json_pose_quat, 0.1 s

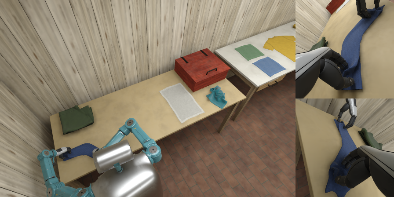R 428 89 823, 0 0 -100, 90 44 0, 38, tips 15 20 124, 21 74 125, 4 73 125. L 596 315 823, 0 0 -100, -34 94 0, 38, tips 15 -21 124, 21 -74 125, 4 -74 125. Base. Camera -290 8 2299, 53 -32 -78, -55 -83 -4
{"right": {"position": [0.428, 0.089, 0.823], "rotation": [0.001, 0.530, 0.848, 0.000], "gripper": 0.038, "thumb": [0.015, 0.020, 0.124], "index": [0.021, 0.074, 0.125], "middle": [0.004, 0.073, 0.125]}, "left": {"position": [0.596, 0.315, 0.823], "rotation": [0.002, -0.175, 0.985, -0.001], "gripper": 0.038, "thumb": [0.015, -0.021, 0.124], "index": [0.021, -0.074, 0.125], "middle": [0.004, -0.074, 0.125]}, "base": [0.000, 0.000, 0.000]}

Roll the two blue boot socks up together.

{"right": {"position": [0.425, 0.088, 0.822], "gripper": 0.040, "thumb": [0.015, 0.019, 0.124], "index": [0.021, 0.075, 0.125], "middle": [0.004, 0.075, 0.125]}, "left": {"position": [0.594, 0.318, 0.822], "gripper": 0.040, "thumb": [0.015, -0.019, 0.124], "index": [0.021, -0.075, 0.125], "middle": [0.004, -0.075, 0.125]}}
